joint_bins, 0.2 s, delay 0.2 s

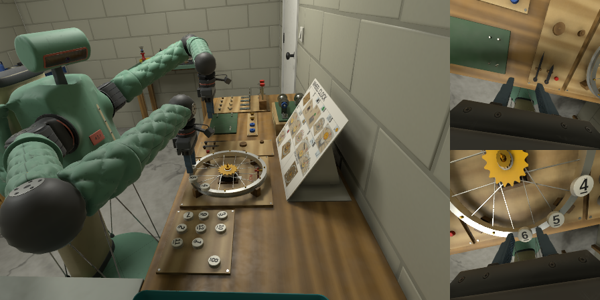R joints 105 51 -95 134 -79 88 -98, 542 -151 62, 0 0 -100, 1 -100 0, 45. L joints 116 51 -101 129 108 -88 77, 572 166 129, 0 0 -100, 2 -100 0, 45. Torso joints 512. Base. Camera 780 -947 559, -13 87 -48, 99 10 -8

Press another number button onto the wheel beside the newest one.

133 141 125 127 130 131 137 97 128 128 128 128 128 128 128 105 128 128 128 128
